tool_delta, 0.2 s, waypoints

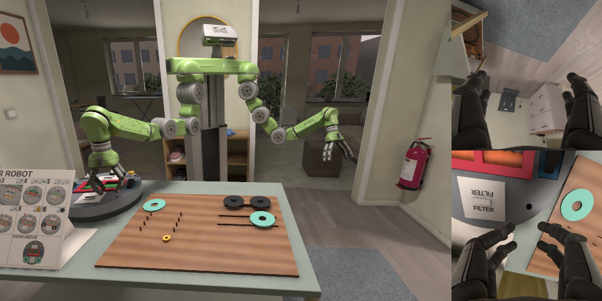R -431 378 725, 0 100 0, 97 0 26, 36, tips 18 -26 146, 18 26 146, -18 25 146, -18 -26 147. L 620 433 1154, 13 90 -42, 96 0 29, 126, tips 18 74 147, 18 -74 147, -18 -74 147, -18 74 147. Base. Camera 506, 0 31 95, 100 1 0

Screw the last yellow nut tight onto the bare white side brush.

R464548499500500500499t500501500i500500500m500500500r500501500 L500500500500500500500 B500501500
